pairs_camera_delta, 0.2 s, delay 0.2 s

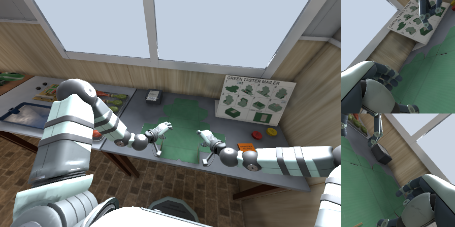R 160 137 647, -14 30 94, -32 -91 25, 32, tips 13 8 104, 12 70 105, 5 37 62, -8 34 56. L -17 111 674, 28 34 90, -57 81 -13, 48, tips 13 -9 104, 18 -70 106, 4 -70 105, -10 -70 102. Base. Camera 697, 0 -66 -76

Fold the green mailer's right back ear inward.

R: position x=+62 y=-56 z=+56 rotation rx=-0.3 ry=+0.1 rz=+0.0 grip=-1 thumb thumb_x=+0 thumb_y=+0 thumb_z=+0 middle middle_x=+0 middle_y=+0 middle_z=+0 ring ring_x=+0 ring_y=+0 ring_z=+0 | L: position x=+26 y=-61 z=+62 rotation rx=-0.2 ry=-0.2 rz=+0.1 grip=+1 thumb thumb_x=+0 thumb_y=+0 thumb_z=+0 index index_x=+0 index_y=+0 index_z=+0 middle middle_x=+0 middle_y=+0 middle_z=+0 ring ring_x=+0 ring_y=+0 ring_z=+0 | base forward=+0 left=+0 turn_left=+0.0
